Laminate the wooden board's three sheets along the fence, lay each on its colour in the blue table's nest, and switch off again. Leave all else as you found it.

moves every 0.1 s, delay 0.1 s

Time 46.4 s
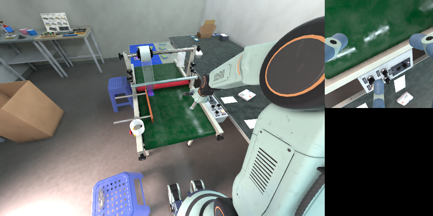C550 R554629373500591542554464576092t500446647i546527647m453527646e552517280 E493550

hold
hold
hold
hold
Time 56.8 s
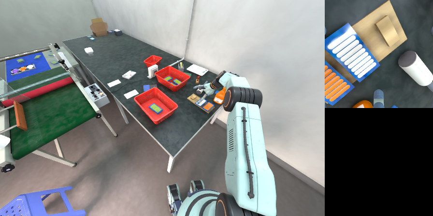C550 R583661423471590533535478591142t500418647i571541647m429541647e577576324 E493550

R499521501
R500515500
R500514500
R499513500
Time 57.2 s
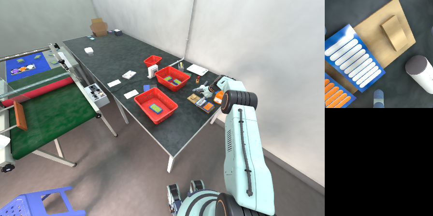C550 R582670423471590532535478591142t500418647i571541647m429541647e577581325 E493550

R499507500
R500502500
hold
hold
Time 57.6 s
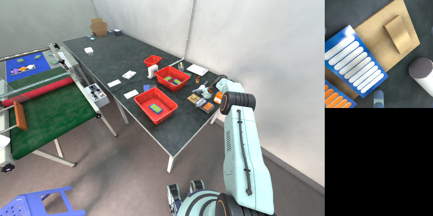C550 R582672423471590533535478591142t500418647i571541647m429541647e577584325 E493550

hold
hold
hold
hold
